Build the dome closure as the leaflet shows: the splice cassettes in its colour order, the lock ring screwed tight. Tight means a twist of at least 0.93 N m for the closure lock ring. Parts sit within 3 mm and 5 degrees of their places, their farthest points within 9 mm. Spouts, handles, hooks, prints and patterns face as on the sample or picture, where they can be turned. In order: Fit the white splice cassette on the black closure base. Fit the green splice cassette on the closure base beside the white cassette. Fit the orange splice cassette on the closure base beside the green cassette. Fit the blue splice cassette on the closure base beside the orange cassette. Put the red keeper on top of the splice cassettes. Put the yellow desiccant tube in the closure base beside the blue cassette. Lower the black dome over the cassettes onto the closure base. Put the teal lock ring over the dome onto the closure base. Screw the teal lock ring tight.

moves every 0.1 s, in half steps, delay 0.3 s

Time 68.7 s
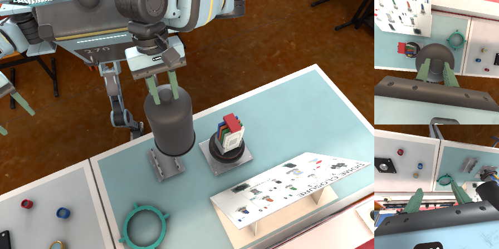C562 R382649334529591471571500571070e308645370 L488622336512594469406501467032e521612405

L598466522498492500500
L598482522498492498500
L594492522500494498500e531504533
L575506518500496500500e530508529
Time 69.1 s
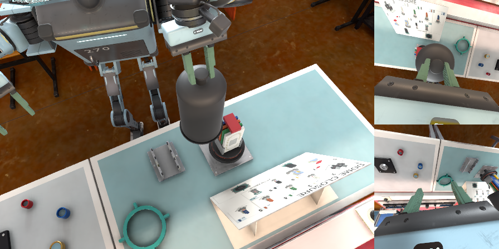C562 R382649334529591471571500570070e308645370 L509612341513594469408500462032e527610412

L547518512500496500500e528514520
L522520506
L506510501
hold
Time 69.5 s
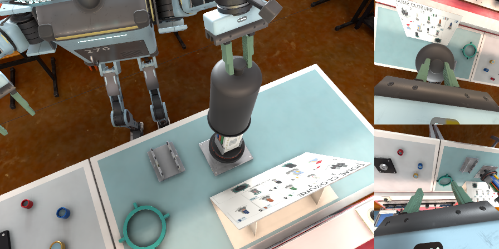C562 R382649334529591471571500571070e308645370 L526614345515594470409501458032e534612418

hold
hold
L500514502
L500534502498500502500
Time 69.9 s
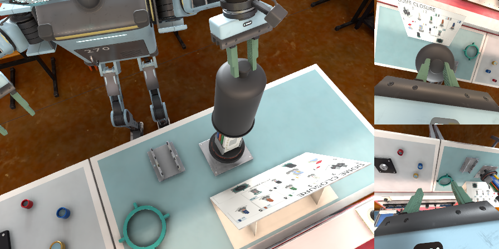C562 R382649334529591471571500571070e308645370 L526615345515594470409501458032e535613418

L500556502
L500574504
L500584502
L500586500
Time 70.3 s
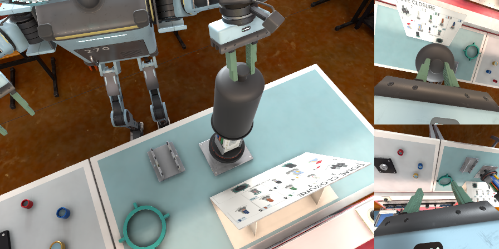C562 R382649334529591471571500571070e308645370 L526622345514594469409500458032e539617420

L500586502e529538518
L500586502e525534518
L500580502
L500568500
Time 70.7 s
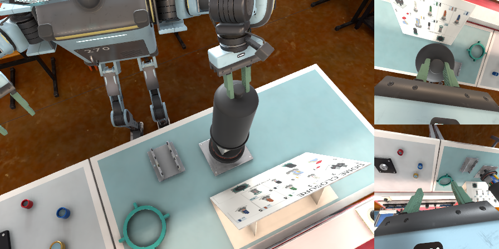C562 R382649334529591471571500571070e308645370 L526641345515594469409500458032e547627424

L500550500
L498534500
L500524502
L500520502
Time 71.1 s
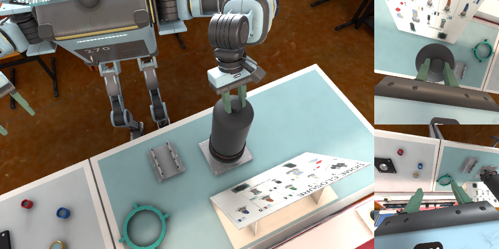C562 R382649334529591471571500571070e308645370 L526657345514594469409500458032e551634426

L500512502
hold
hold
L500510498
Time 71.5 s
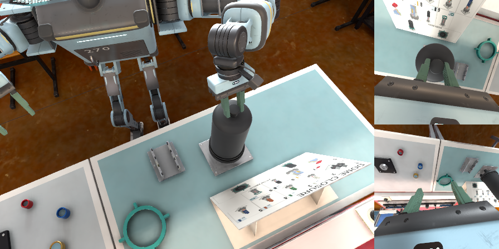C562 R382649334529591471571500571070e308645370 L526661346515594469409500458032e552636427

L500518496
L502528496
L502538496502500502500
L504542496
L502540498
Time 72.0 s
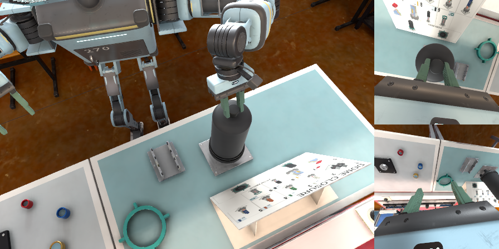C562 R382649334529591471571500571070e308645370 L526662346515594468409501458032e552636427

hold
L500538500
L500520500
L500502500
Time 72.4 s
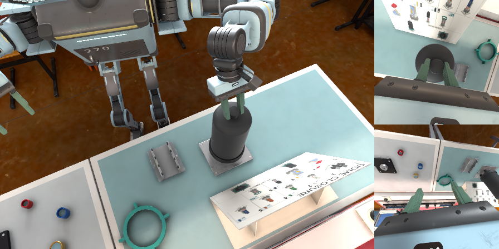C562 R382649334529591471571500571070e308645370 L526663345515593467409500458032e553637427

L500498500
hold
hold
hold
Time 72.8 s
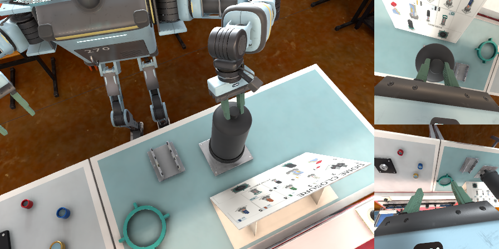C562 R382649334529591471571500570070e308645370 L526663345514594469409500458032e552637427

L500498500500500500527
hold
hold
hold
hold
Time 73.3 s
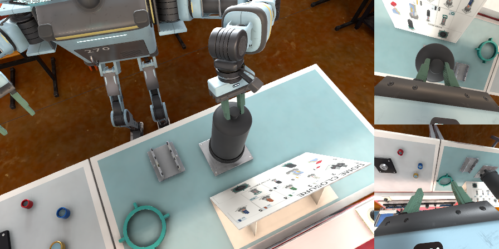C562 R382649334529591471571500571070e308645370 L526663345514594469409500458047e552637427

hold
L500498500
L500482500e496488500
L496466498e490476495
L481454484
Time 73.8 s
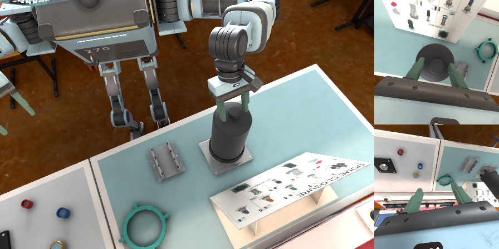C562 R382649334529591471571500571070e308645370 L526663345514594469409500458059e552637427

L465456467
L446488453498498500500
L430526446
L426550448498500498500
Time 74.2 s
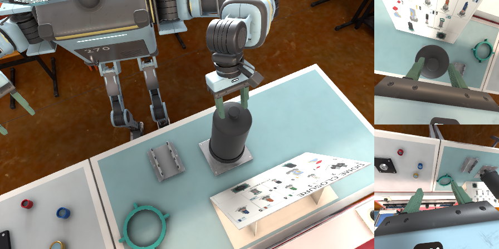C562 R382649334529591471571500570070e308645370 L522654342514594469409500458059e548631422

L427556456496500498500
L427560460
L429560460498498500500e462508451
L429562458498498500500e460510452
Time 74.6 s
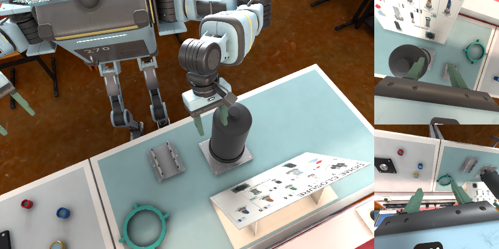C562 R382649334529591471571500570070e308645370 L507662330516593468410500457059e540631410

L427564460e456516450
L429564462498500500500e454522450
L431562462496498500500e450520452
L429564462
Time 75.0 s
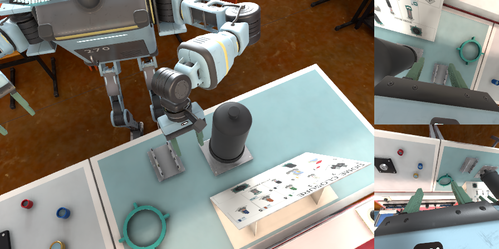C562 R382649334529591471571500570070e308645370 L490676321516593467410500456059e531634398

L429564462498500500500
L431562462496500498500
L429564460
L427564460498498500500
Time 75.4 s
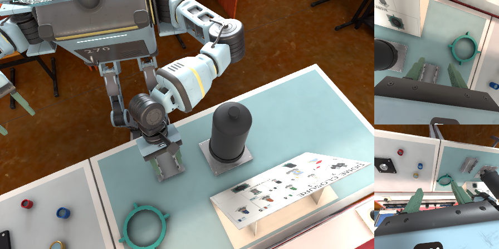C562 R382649334529591471571500570070e308645370 L475690313517592465411500455059e519639388

L431562462498498500500
L431564462496500500500
L435566464
L442572469498500500500
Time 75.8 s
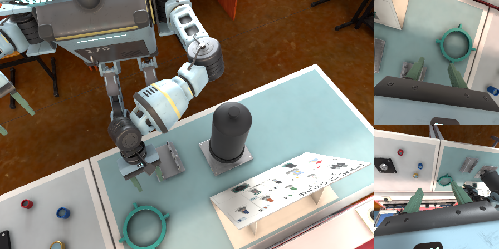C562 R382649334529591471571500570070e308645370 L459705304519591464411500454059e503647379

L456572476
L475560486498500500500
L493540493
L500520498
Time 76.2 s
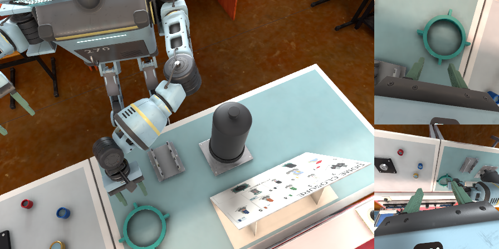C562 R382649334529591471571500570070e308645370 L446720298519591463411500454059e486658375

L500506500
hold
hold
hold
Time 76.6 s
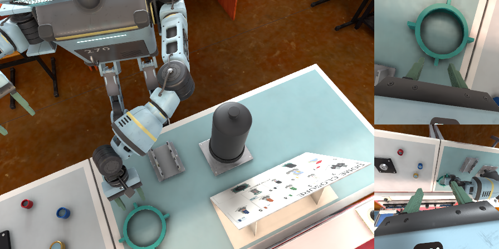C562 R382649334529591471571500571070e308645370 L445726297519591462411500454059e484661375

hold
hold
L502500500
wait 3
L500514498500498498500
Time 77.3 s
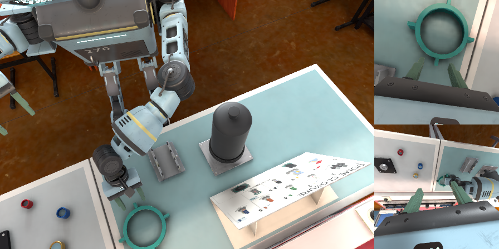C562 R382649334529591471571500571070e308645370 L445726297519591462411500454059e485661375

L500530498
L498536498
L498532496498498498500
L500518498
L500506500500500500500
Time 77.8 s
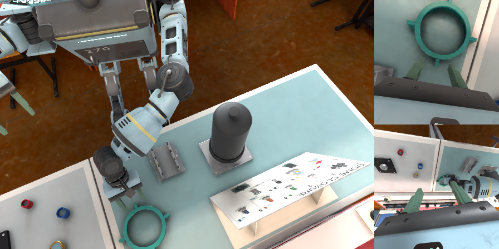C562 R382649334529591471571500570070e308645370 L445730297520590463412501453059e483664375

hold
hold
L500500500500500500460
L500500500500500500460
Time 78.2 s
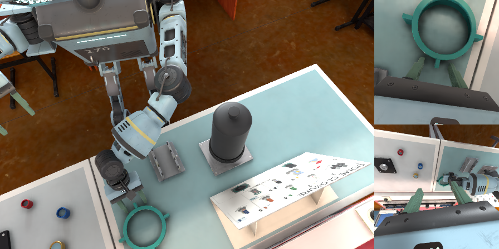C562 R382649334529591471571500571070e308645370 L445733296521590462412501453059e482665375

L500500500500500500460
L500500500500500500460
L500500500500500500472
hold
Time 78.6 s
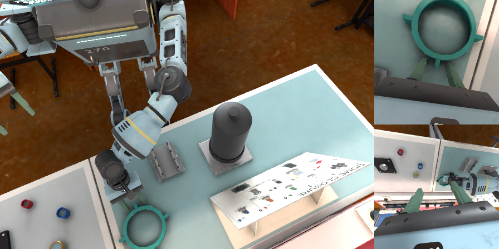C562 R382649334529591471571500571070e308645370 L445733296521590462412501453035e482666375

hold
hold
hold
hold
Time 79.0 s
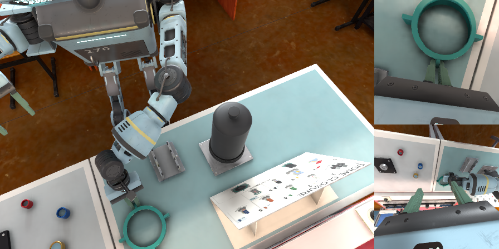C562 R382649334529591471571500571070e308645370 L445733296521590462412501453009e481666375

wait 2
L500496502
L500480502
L502458500
L510432505
L523412514500498500500
L540408525500496500500
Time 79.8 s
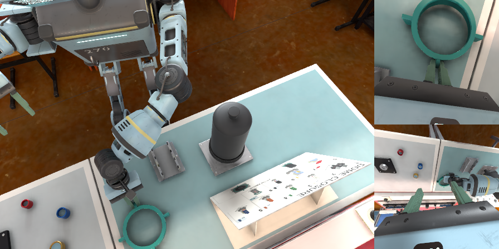C562 R382649334529591471571500571070e308645370 L446729296521590463412501453009e483663375

L553414537500494500500
L561416541500494500500
L563418541500494498500
L563418539500494498500
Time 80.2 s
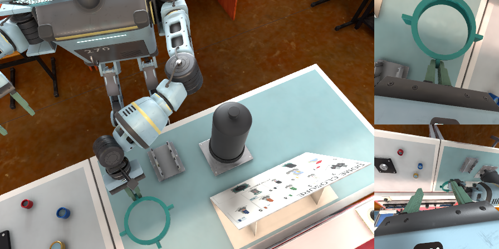C562 R382649334529591471571500571070e308645370 L454710302522590463413500450009e495651377

L563418539500492500500e561450535
L563416541500492500500e559452539
L563416543500494500500e557454543
L563420543500494500500
